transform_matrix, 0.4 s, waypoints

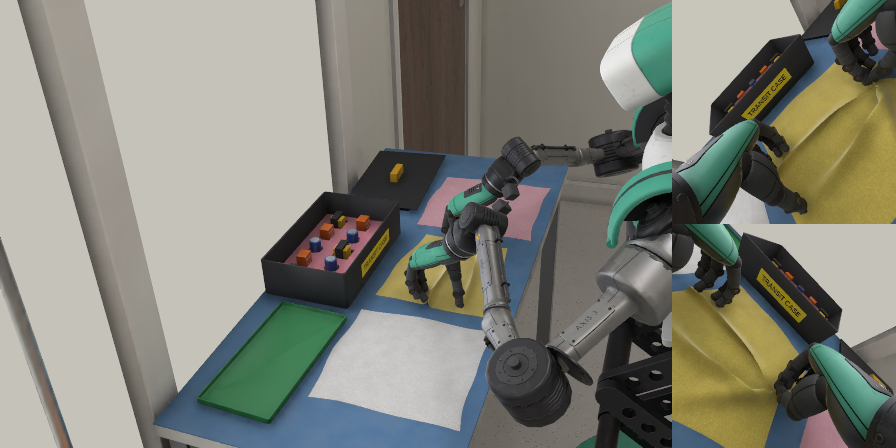R 467 -103 13, 2 1 -100, 98 21 2, 0, tips 15 42 119, 21 47 123, 4 56 122, -12 54 122, -28 55 110. L 475 83 15, 3 0 -100, -96 27 -3, 64, tips 15 7 124, 21 -73 125, 4 -72 126, -13 -52 122, -28 -58 109. Base. Camera 112 1230 849, 38 -78 -49, -92 -39 -8
right matrix: -0.213 0.977 0.018 0.467 0.977 0.213 0.008 -0.103 0.004 0.019 -1.000 0.013; gripper: 0.000; thumb: 0.015 0.042 0.119; index: 0.021 0.047 0.123; middle: 0.004 0.056 0.122; ring: -0.012 0.054 0.122; little: -0.028 0.055 0.110
left matrix: -0.274 -0.961 0.029 0.475 -0.962 0.274 -0.002 0.083 -0.006 -0.028 -1.000 0.015; gripper: 0.064; thumb: 0.015 0.007 0.124; index: 0.021 -0.073 0.125; middle: 0.004 -0.072 0.126; ring: -0.013 -0.052 0.122; little: -0.028 -0.058 0.109
base: 0.000 0.000 0.000

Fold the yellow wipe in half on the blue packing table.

right matrix: -0.215 0.977 0.012 0.465 0.977 0.215 0.006 -0.104 0.004 0.013 -1.000 0.009; thumb: 0.018 0.059 0.113; index: 0.018 0.031 0.117; middle: 0.005 0.047 0.121; ring: -0.013 0.046 0.122; little: -0.028 0.049 0.110
left matrix: -0.274 -0.961 0.017 0.474 -0.962 0.274 -0.005 0.083 0.000 -0.018 -1.000 0.011; gripper: 0.013; thumb: 0.016 -0.032 0.124; index: 0.021 -0.055 0.122; middle: 0.004 -0.062 0.123; ring: -0.013 -0.066 0.122; little: -0.028 -0.067 0.109
